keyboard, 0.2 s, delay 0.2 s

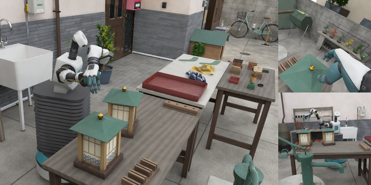R -183 567 1284, 22 95 -21, -20 -16 -97, 58, tips 15 11 124, 24 83 125, 6 83 125, -10 40 66, -21 39 60. Base. Camera 1758, 3 40 91, 100 -8 0

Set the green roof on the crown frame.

esc
